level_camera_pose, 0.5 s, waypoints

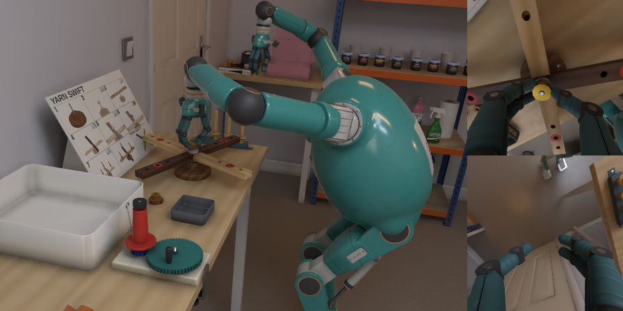R 128 380 1877, -1 100 0, -63 -1 -78, 42, tips 0 -30 145, 12 29 147, -12 29 147. L -95 514 1343, 0 100 -2, 80 1 59, 21, tips 0 16 145, 12 -22 146, -12 -23 146. Base. Camera 617, 2 38 93, 100 -6 0
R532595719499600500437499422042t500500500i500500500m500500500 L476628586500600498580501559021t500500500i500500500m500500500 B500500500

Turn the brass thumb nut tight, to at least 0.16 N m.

L476628586500600499599500516004t500476488i500520492m500520493
